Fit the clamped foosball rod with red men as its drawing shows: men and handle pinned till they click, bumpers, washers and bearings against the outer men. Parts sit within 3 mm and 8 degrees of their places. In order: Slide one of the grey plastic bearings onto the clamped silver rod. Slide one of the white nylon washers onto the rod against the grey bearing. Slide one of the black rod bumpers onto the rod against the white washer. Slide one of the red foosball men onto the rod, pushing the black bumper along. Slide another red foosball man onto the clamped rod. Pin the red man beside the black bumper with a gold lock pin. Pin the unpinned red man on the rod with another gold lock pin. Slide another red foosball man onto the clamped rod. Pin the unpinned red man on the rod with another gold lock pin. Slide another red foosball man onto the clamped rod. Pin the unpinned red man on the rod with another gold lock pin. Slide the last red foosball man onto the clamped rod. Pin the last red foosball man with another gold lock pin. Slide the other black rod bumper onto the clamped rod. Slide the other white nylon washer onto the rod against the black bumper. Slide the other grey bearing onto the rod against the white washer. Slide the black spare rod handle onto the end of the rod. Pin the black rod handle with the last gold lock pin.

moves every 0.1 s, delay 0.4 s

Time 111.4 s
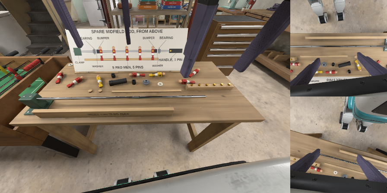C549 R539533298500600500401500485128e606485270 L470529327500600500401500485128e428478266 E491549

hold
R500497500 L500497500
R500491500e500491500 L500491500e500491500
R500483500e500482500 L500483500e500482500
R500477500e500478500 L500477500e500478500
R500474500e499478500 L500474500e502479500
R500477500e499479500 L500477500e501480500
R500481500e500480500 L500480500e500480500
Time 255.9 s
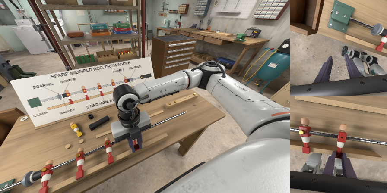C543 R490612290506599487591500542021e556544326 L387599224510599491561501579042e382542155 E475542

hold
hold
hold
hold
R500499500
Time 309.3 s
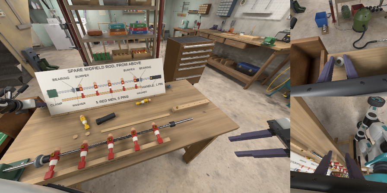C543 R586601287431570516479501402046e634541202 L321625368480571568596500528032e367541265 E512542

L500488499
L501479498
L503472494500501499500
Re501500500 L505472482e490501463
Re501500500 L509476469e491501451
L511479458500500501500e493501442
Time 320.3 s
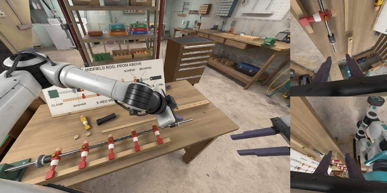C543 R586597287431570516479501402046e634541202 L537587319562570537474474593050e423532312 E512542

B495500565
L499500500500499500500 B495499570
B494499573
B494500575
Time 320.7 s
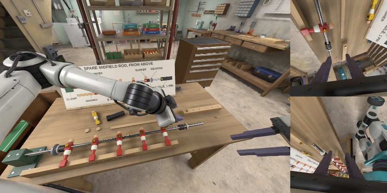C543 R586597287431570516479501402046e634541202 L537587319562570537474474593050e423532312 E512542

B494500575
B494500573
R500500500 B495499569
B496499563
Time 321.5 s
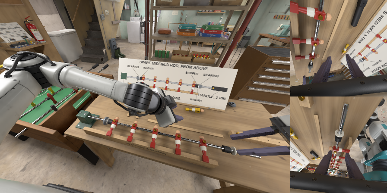C543 R586597287431570515479501402046e634541202 L537587319561570537473474593050e423532312 E512542

B499500514
R501500499 L501500500
L501500499
hold
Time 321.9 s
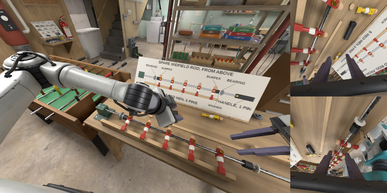C543 R586597287431570515479501402046e634541202 L537587319561570537473474593050e423532312 E512542

L500500500500501500500
hold
hold
hold
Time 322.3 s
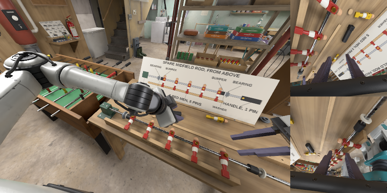C543 R586597287431570516479501402046e634541202 L537587319561570537473474593050e424532312 E512542

E494500
E471500
E440500
E410500
E396500
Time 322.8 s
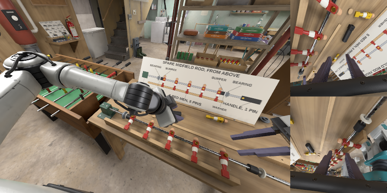C543 R586597287431570516479501402046e634541202 L537587319562570537474474593050e423532312 E512542

E401500
E426500
hold
hold
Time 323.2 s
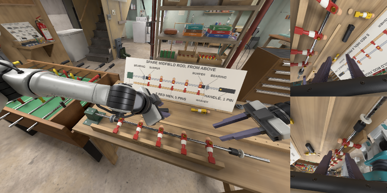C543 R572597304429570501500501400046e637541230 L518587325553570549455474586050e407532295 E500542

hold
hold
hold
hold
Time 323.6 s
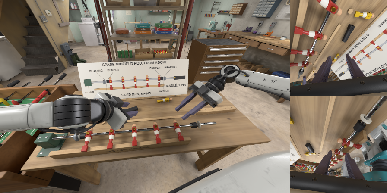C543 R541597325433570476535501406046e627541279 L483587325532570564428474564050e390532258 E479542

hold
R505501506505499500515
R511503513511497499500
R519505523519494498500
R527506532527491496500
R532507538531489494500
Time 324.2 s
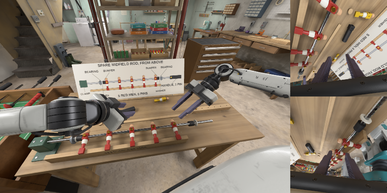C543 R539597325434570474537501407046e626541281 L481587325531570565427474563050e389532256 E478542

R533507540532488492500
R534506540531487490500
R535506540530487488500
R535506540530487486500
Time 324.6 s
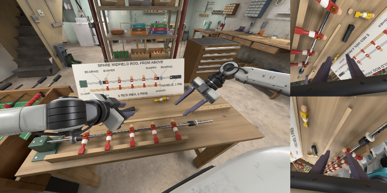C543 R547599335438578490545525414061e628538278 L481587325531570565427474563050e389532256 E478542

R535506540529486484500
R535505539527486482500
R535505539526487480500
R535504540525488478500
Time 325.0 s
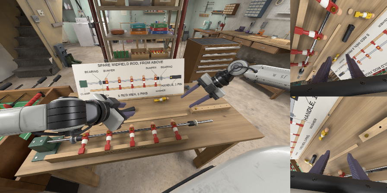C543 R562602353449585517566551444061e629534274 L481587325531570565427474563050e389532256 E478542

R535504540523488477500
R532505540520489477500
R527506541517491479500
R519508543513494483500
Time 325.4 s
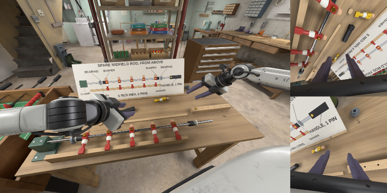C543 R578604370466583544588545482061e629532273 L481587325531570565427474563050e389532256 E478542

R512510545509496488500
R504511548506498493500
R498513548503500497500e473533536
R494514544501501499500e470526534
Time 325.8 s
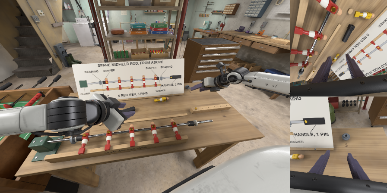C543 R591606386482577562598518507061e628537277 L481587325531570565427474563050e389532256 E478542

R493511538e469521532
R495508527
R497505516
R498502507
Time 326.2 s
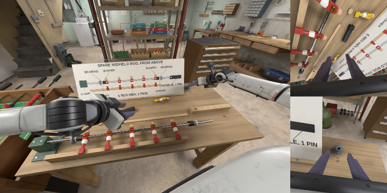C543 R595612409490571570599500514061e620551290 L481587325531570565427474563050e389532256 E478542

hold
hold
hold
R499504501
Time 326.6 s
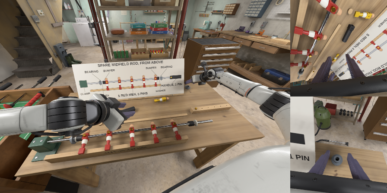C543 R594615421491571570599500514061e609557300 L481587325531570565427474563050e389532256 E478542

R499507501
R499511500
R500514500
R500516500
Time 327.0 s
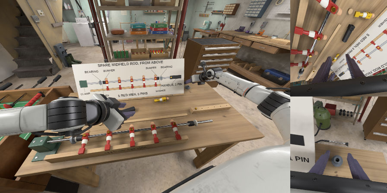C543 R593615421491571570599500513061e609558300 L481588325531570565427474563050e389532256 E478542

R500516500
R500513500
R500510500
R500507500
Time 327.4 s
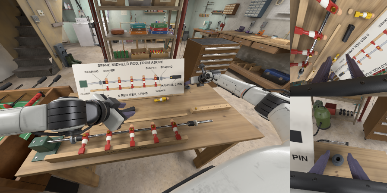C543 R593620422491571570599500513061e608559301 L481588325531570565427474563050e389532256 E478542

R500503500
hold
R500500500500500500460
R500500500500500500460
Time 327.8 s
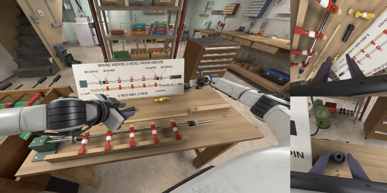C543 R593626422491571570599500513061e606562301 L481587325531570565427474563050e389532256 E478542

R500500500500500500460
hold
R500500500500500500460
R500500500500500500490
R500500500500500500490
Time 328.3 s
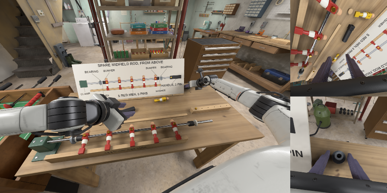C543 R593627422491571570599500513061e606562301 L481587325531570565427474563050e389532256 E478542

R500500500500500500490
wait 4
R500491500
R500483497499501501500
R501480485496504508500
R502482471492507516500
R503487458487510523500
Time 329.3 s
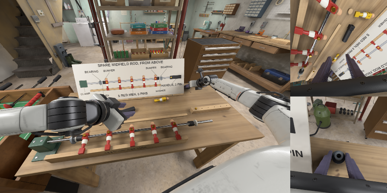C543 R593627422491571570599500513045e606562301 L481587325531570565427474563050e389532256 E478542

R502491449483512527500
R502493446480513527500
R502492446479514526500
R502492446478515525500
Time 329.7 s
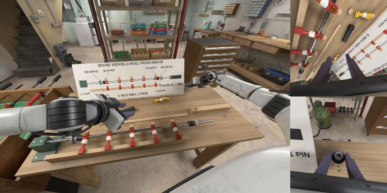C543 R594619415486573567599512506045e613557297 L481588325531570565427474563050e389532256 E478542

R503492445476515523500
R503492445474515521500
R503491445473515520500
R504491445472515518500
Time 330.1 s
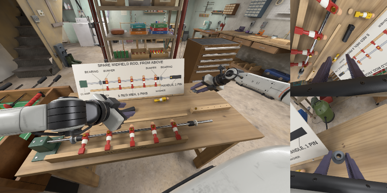C543 R595615392468580551585548478045e624547285 L481588325531570565427474563050e389532256 E478542

R504490444471515517500
R504490444470515515500
R504490445469514513500
R504490445468513511500
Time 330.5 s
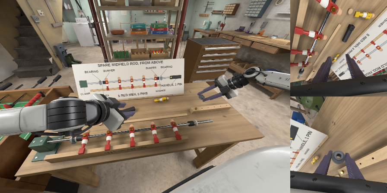C543 R596612371453582533561557445045e628535276 L481588325531570565427474563050e389532256 E478542

R505491448469512509500e500490493
R501497461477509506500e501496495
R498504478487505503500
R498505490494502501500
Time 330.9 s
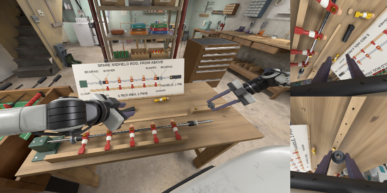C543 R597607344437577508529533410045e630526270 L481588325531570565427474563050e389532256 E478542

hold
hold
hold
R500503500
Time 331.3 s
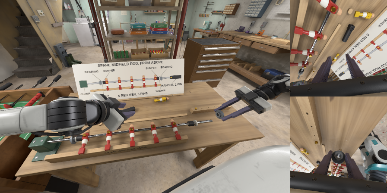C543 R598605328430571493514504401045e630523268 L481587325531570565427474563050e389532256 E478542

R499507500
R498511500
R498513499
R497514499
R498513500500500499500
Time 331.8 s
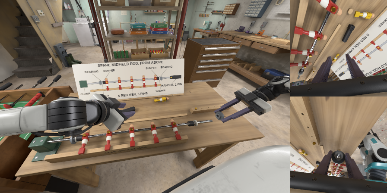C543 R598607326430571491513501401045e630523268 L481588325531570565427474563050e389532256 E478542

R498511500
R499509500
R499506499
hold
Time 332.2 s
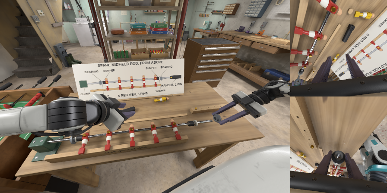C543 R596612326430570491513501401045e630525270 L481588325531570565427474563050e389532256 E478542

R497500500
R494500499
R491500499
R490500499
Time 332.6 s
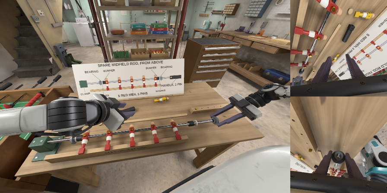C543 R596616326430571491513501401045e630527271 L481588325531570565427474563050e389532256 E478542

R487500498
R484500498
R478500497
R475500496
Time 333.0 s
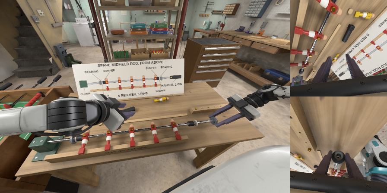C543 R594617326430571491513501401045e630526270 L481588325531570565427474563050e389532256 E478542

R474500496
R473500496
R473500497
R473500497
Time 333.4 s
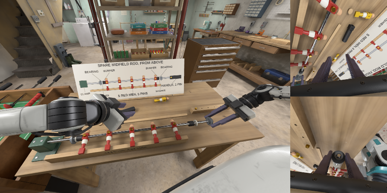C543 R588617325430571491514501401045e630525270 L481588325531570565427474563050e389532256 E478542

R473499496
R474499496
R475500497
R475500497
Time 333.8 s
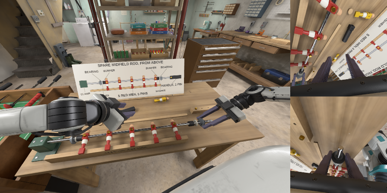C543 R576617323430571491514501401044e630524270 L481588325531570565427474563050e389532256 E478542

R478500497
R481500497
R483499498
R486499498
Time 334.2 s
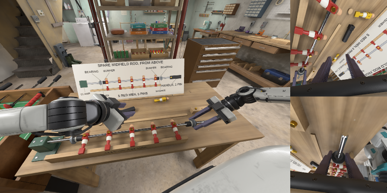C543 R562617322430571491514501401044e629524270 L481588325531570565427474563050e389532256 E478542

R490500498
R492500499
R495500499
R498500500
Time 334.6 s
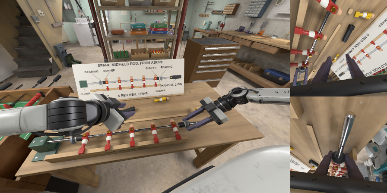C543 R554617321430571491514501401044e629526272 L481588325531570565427474563050e389532256 E478542

hold
R500500500
hold
hold
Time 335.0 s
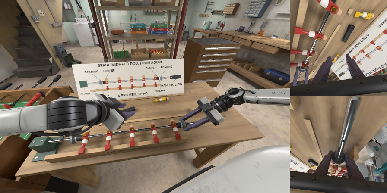C543 R550616320430571491513501401044e629527272 L481588325531570565427474563050e389532256 E478542

R500500500500500500517
hold
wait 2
R501497500 L499500496498500501520
R502492500 L497499490493500503500
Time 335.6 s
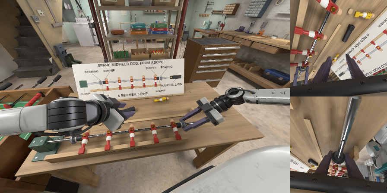C543 R550617320430571491513501401044e629527272 L481588325531570565427474563050e389532256 E478542

R504483501500499500500 L493498481486500507500
R506473501 L488496469478500511500
R502471503504496499489 L485495460472500513500
R494477505510490498500 L484493456470500514500
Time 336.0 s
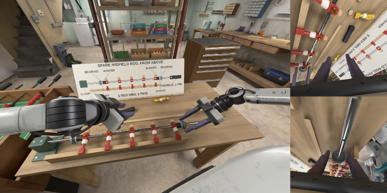C543 R550616320430571491513501401061e629527272 L480588323530572563427475564054e389531256 E478542

R485486508515484497500e501510503 L486492459472500513500
R476493510520478497500 L488493465476500511500
R471497511522474496500 L491495474482500508500
R469498512523472495500 L494496484489500505500
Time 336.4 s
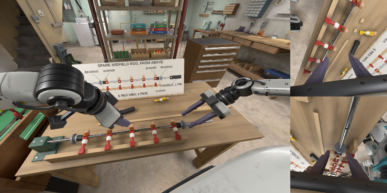C543 R551605321432573491519505402061e629521269 L474586309516593534430486570070e393520257 E478542

R469499512522472495500 L496498492494500503500
R469500512521472495500
R470502513520471495500e474548533 L500500499
R470503513519470495500e468538534
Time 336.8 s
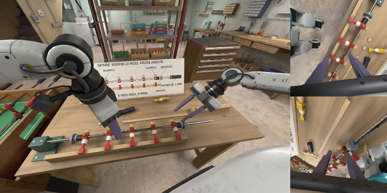C543 R542601325438578491547528416050e629529274 L470583296503600505431498573070e400514261 E478542

R469503512519470495500e464530533
R469505512518469495500e462524531
R470505511516469494500e460517530
R470505511515469494500e459511528
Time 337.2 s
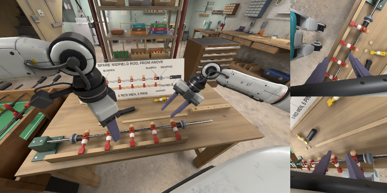C543 R527602331450586493582544464050e621552288 L469582294500600500431500573070e401513261 E478542

R470506512515468494500
R470506512514467494500
R470506512512467494500
R470506511511467494500
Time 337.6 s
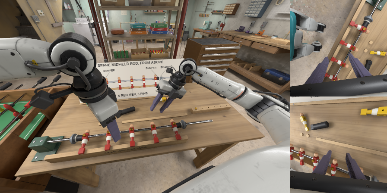C543 R515604336460591494591541512050e603564302 L469582294500600500431500573070e401513261 E478542

R470507511510466494500
R470509512510466494500
R470511512509466494500
R470511511507465493500
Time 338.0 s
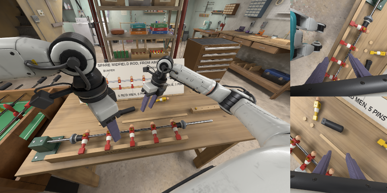C543 R500606342473596495571523567050e585565313 L469582294500600500431500573070e401513261 E478542

R470512511506465493500
R471512512505466494500
R474511510504470495500
R478508509503475495500
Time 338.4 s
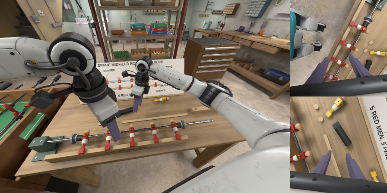C543 R486611347485599497527507596050e566562319 L469582294500600500431500573070e401513261 E478542

R484506507502481496500
R489504504501488498500
R494502502501494500500
R498501501501498500500
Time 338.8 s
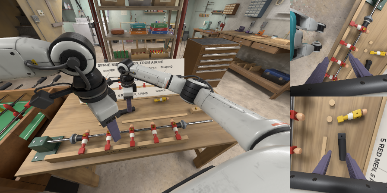C543 R474616352497600499479501598050e546557320 L469582294500600500431500573070e401513261 E478542

hold
R500500500500500500500
hold
hold
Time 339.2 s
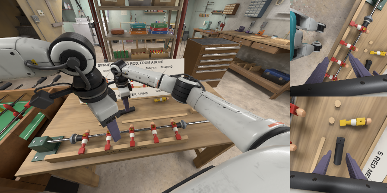C543 R470617353500600500463500593050e537555319 L469582294500600500431500573070e401513261 E478542

R500503500
R500507500
R500511500500499500500
R500514500
R500515500
R500514500
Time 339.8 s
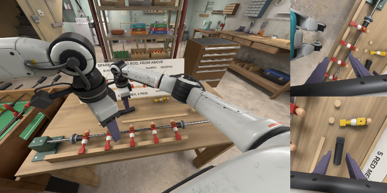C543 R470617353500600500463500593050e536555319 L469582294500600500431500573070e401513261 E478542

R500512500
R499510500
R500506500
R500503500
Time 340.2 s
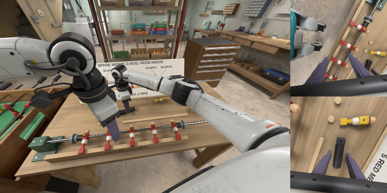C543 R470623353500600500462500593050e536557318 L469582294500600500431500573070e401513261 E478542

hold
hold
R500500500500500500460
R500500500500500500460
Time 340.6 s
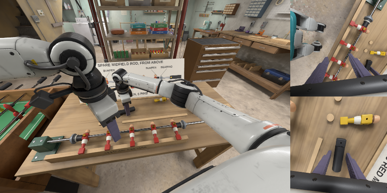C543 R470627353500600500462500593050e536559317 L469582294500600500431500573070e401513261 E478542

R500500500500500500460
hold
R500500500500500500460
R500500500500500500490
R500500500500500500490
R500500500500500500490
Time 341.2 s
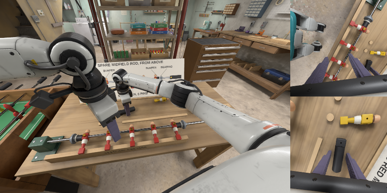C543 R470628353500600500462500593044e536559317 L469582294500600500431500573070e401513261 E478542

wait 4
R500494500
R500487500
R502478500
R508472499
R522475496500501500500
